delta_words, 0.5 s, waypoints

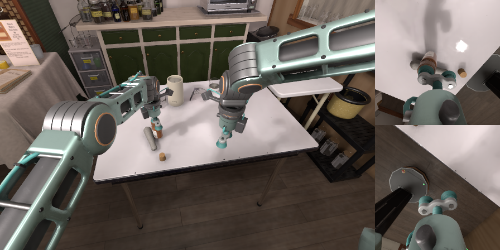R 115 422 378, -2 100 -2, 50 2 87, 40. L -131 530 565, 4 100 5, 45 3 -89, 0. Camera 641, 0 69 72, 100 0 0

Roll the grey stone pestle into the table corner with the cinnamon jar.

R right 0 L left 30 down 1 near 9 tipnear 4 cw 9 tipleft 3
